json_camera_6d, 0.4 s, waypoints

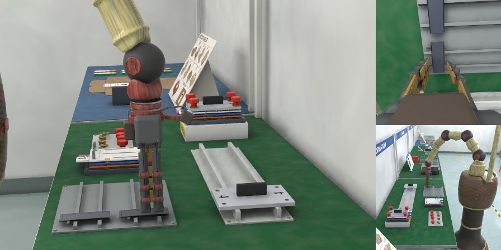R -76 149 1284, 3 97 22, -12 -22 97, 50. Base. Camera 1277, -2 -97 -22
{"arm": {"position": [-0.076, 0.149, 1.284], "rotation": [-0.992, 0.060, -0.108, -0.118, -0.219, 0.969], "gripper": 0.050}, "base": [0.000, 0.000, 0.000]}

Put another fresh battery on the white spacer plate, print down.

{"arm": {"position": [-0.077, 0.163, 1.287], "rotation": [-0.992, 0.059, -0.108, -0.118, -0.220, 0.968], "gripper": 0.051}, "base": [0.000, 0.000, 0.000]}
